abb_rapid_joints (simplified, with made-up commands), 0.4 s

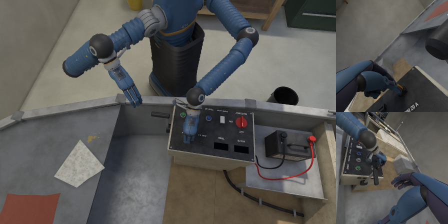R joints -9 84 63 118 91 -99 23, 469 -611 313, 0 0 -100, 100 0 0, 116, tips 15 -27 139, 23 111 142, 6 111 142, -11 112 137. L joints 104 -13 -90 68 58 -50 50, 755 -499 114, 20 -20 -96, -68 67 -29, 0, tips 16 -34 144, 16 -52 142, 6 -36 77, -9 -33 62. Torso joints 243. Camera 919 -710 1022, -34 23 -91, 59 81 -2
T_ROB_R: MoveAbsJ [-9.2,84.2,62.6,117.9,90.7,-98.9,22.8], v10, fine, tool0;
T_ROB_R: g_MoveTo 116.2;
T_ROB_R: Set_thumb [15.0,-27.0,138.7];
T_ROB_R: Set_index [23.1,110.7,142.2];
T_ROB_R: Set_middle [6.1,111.0,142.1];
T_ROB_R: Set_ring [-10.6,111.5,137.5];
T_ROB_L: MoveAbsJ [104.2,-12.9,-89.7,67.6,57.9,-49.8,49.8], v10, fine, tool0;
T_ROB_L: g_MoveTo 0.0;
T_ROB_L: Set_thumb [16.0,-34.2,143.8];
T_ROB_L: Set_index [15.7,-52.0,142.2];
T_ROB_L: Set_middle [6.1,-36.3,77.4];
T_ROB_L: Set_ring [-8.8,-33.0,62.3];
Set_torso [243.3];

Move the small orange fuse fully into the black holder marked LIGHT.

T_ROB_R: MoveAbsJ [-9.1,84.4,62.7,117.7,90.8,-99.0,22.8], v10, fine, tool0;
T_ROB_L: MoveAbsJ [106.6,-12.1,-88.9,67.0,61.1,-50.0,47.6], v100, fine, tool0;
T_ROB_L: Set_thumb [17.8,-71.6,135.3];
T_ROB_L: Set_index [20.3,-18.2,122.1];
T_ROB_L: Set_middle [7.1,-36.2,73.4];
T_ROB_L: Set_ring [-8.8,-34.6,57.7];
Set_torso [241.1];
